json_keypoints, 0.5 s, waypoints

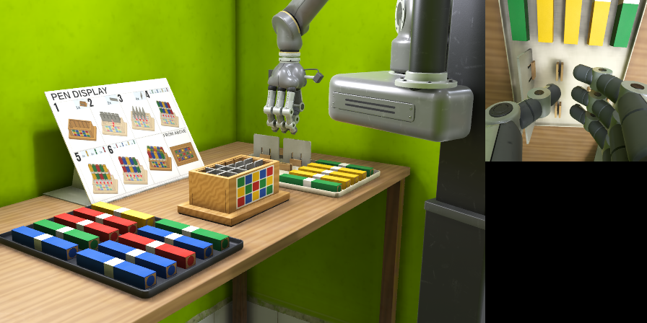R 647 -124 143, 0 1 -100, -37 93 1, 13, tips 0 -19 176, 30 17 178, 0 17 178, -30 17 178. Base. Camera -644 863 433, 82 -53 -24, -54 -84 0
{"arm": {"points": [647.7, -125.8, 263.4, 653.4, -139.5, 143.2, 641.2, -108.8, 143.7], "thumb": [0.0, -19.3, 176.2], "index": [30.3, 17.3, 178.1], "middle": [0.0, 17.0, 178.1], "ring": [-30.3, 17.0, 178.4]}, "base": [0.0, 0.0, 0.000]}

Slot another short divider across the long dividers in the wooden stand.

{"arm": {"points": [686.2, -187.3, 244.6, 692.7, -203.5, 124.7, 680.5, -172.6, 124.5], "thumb": [0.0, -19.9, 176.1], "middle": [0.0, 17.3, 178.0], "ring": [-30.3, 17.0, 178.3]}}
